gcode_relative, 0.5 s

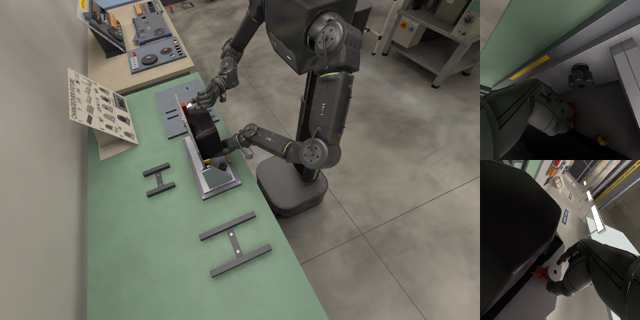R 502 41 1181, 100 0 1, 0 98 22, 23, tips 13 14 105, 14 62 106, 5 38 54, -9 34 49, -18 34 44. L 503 109 961, 100 2 8, -8 52 85, 19, tips 13 -17 104, 14 -61 105, 5 -37 54, -8 -35 48, -18 -34 44. Base. Camera 522 691 1701, -13 -56 -82, -92 38 -11

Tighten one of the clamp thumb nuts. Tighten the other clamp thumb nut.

T1 G91 G1 X1.3 Y-0.5 Z-0.7 A-18.3 B0.0 C0.2 S20.9
T1 M100 (thumb) -0.1 1.1 0.0
T1 M100 (middle) 0.0 -1.0 6.7
T1 M100 (ring) -0.2 -0.8 4.7
T1 M100 (little) -0.6 -0.6 3.7
T2 G91 G1 X0.9 Y0.4 Z-0.9 A-18.0 B-0.1 C-1.4 S20.5
T2 M100 (thumb) -1.0 0.3 0.0
T2 M100 (index) -2.1 -1.5 0.1
T2 M100 (middle) 0.0 0.5 5.6
T2 M100 (ring) -0.9 0.1 5.1
T2 M100 (little) 0.7 2.2 3.3
